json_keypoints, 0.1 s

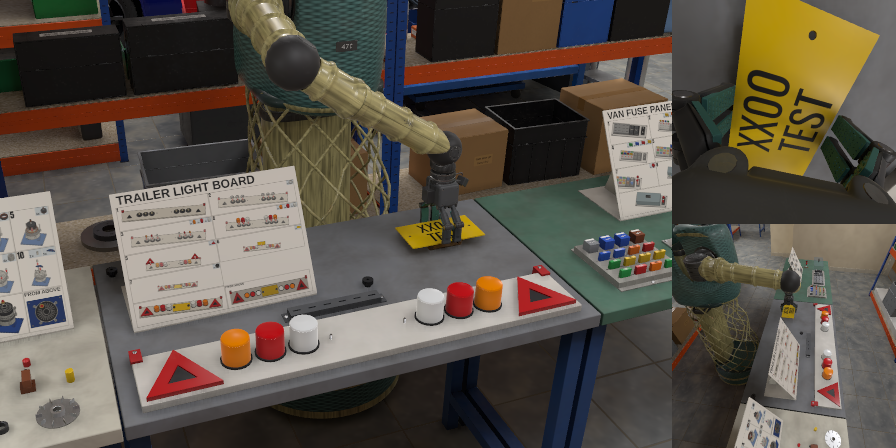R 567 118 26, 5 0 -100, 100 -1 5, 112. Base. Camera 2150 -791 1058, -81 32 -49, 36 93 1
{"arm": {"points": [560.6, 117.7, 146.2, 500.7, 118.7, 23.0, 632.5, 116.8, 29.6]}, "base": [0.0, 0.0, 0.000]}

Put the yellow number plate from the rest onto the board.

{"arm": {"points": [563.9, 117.6, 145.1, 500.8, 118.5, 23.6, 632.7, 116.6, 26.7]}}
